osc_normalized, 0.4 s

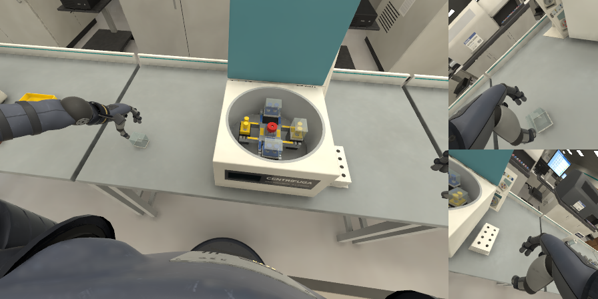R 375 -422 279, 0 0 -100, 99 -15 0, 50, tips 15 14 124, 24 78 125, 6 80 125, -10 41 66, -22 39 59. L 479 442 106, 1 0 -100, -100 4 -1, 59, tips 15 -9 124, 24 -84 125, 6 -84 125, -10 -40 66, -21 -39 59. Base. Camera 117 14 666, 52 11 -85, 21 -98 0

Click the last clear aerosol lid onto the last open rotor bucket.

[0.000, 0.000, 0.000, 0.000, 0.000, 0.000, -0.05, 0.000, 0.000, 0.000, 0.000, 0.000, 0.000, 0.000, 0.000, 0.000, 0.000, 0.000, 0.000, 0.000, 0.000, 0.000, -0.017, -0.003, -0.233, 0.013, 0.003, 0.015, -0.24, 0.000, 0.000, 0.000, 0.000, 0.000, 0.000, 0.000, 0.000, 0.000, 0.000, 0.000, 0.000, 0.000, 0.000, 0.000, 0.000, 0.000, 0.000]
